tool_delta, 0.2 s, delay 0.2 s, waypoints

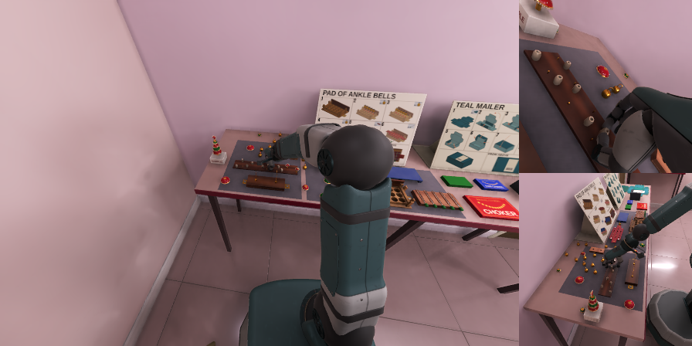R 45 575 608, -2 100 7, -19 -7 98, 0, tips 18 35 106, 19 56 108, 7 43 69. Base. Camera 579, 0 71 70, 100 0 0

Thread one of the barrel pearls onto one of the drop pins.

R500500498500500500501t500502499i500497499m500500498
